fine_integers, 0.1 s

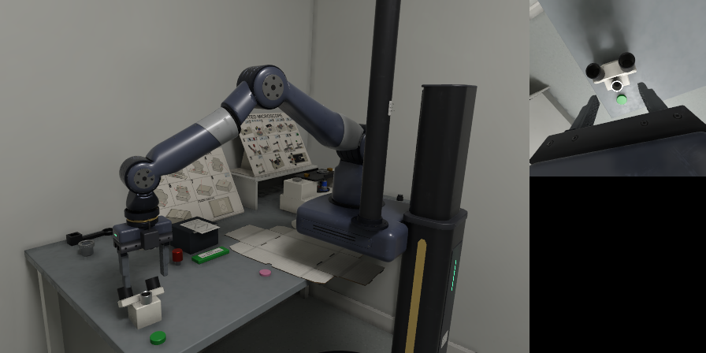R 234 596 875, 0 0 -100, -14 -99 0, 73. Base. Camera -442 964 1265, 65 -72 -22, -74 -67 2
23405,59617,87453,-31330,2231,-33,7279,0,0,0

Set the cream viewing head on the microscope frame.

23421,59715,85270,-31332,2231,-34,7279,0,1,-1
